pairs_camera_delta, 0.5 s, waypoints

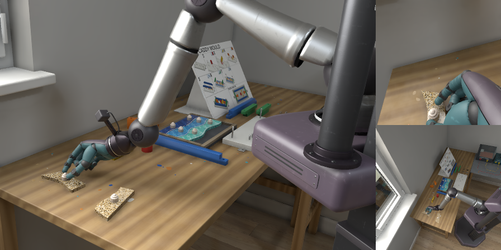R -314 124 1023, -67 73 -13, -51 -33 80, 15, tips 15 26 124, 15 68 126, 6 43 74, -10 40 66, -22 39 59. Camera 522, 6 -94 -35

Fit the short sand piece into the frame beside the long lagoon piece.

position x=-2 y=+8 z=+1 rotation rx=+0.0 ry=+0.0 rz=+0.1 grip=-7 thumb thumb_x=+0 thumb_y=+4 thumb_z=+1 index index_x=+1 index_y=-7 index_z=+0 middle middle_x=+0 middle_y=+0 middle_z=+0 ring ring_x=+0 ring_y=-1 ring_z=-1 little little_x=+0 little_y=+0 little_z=+0
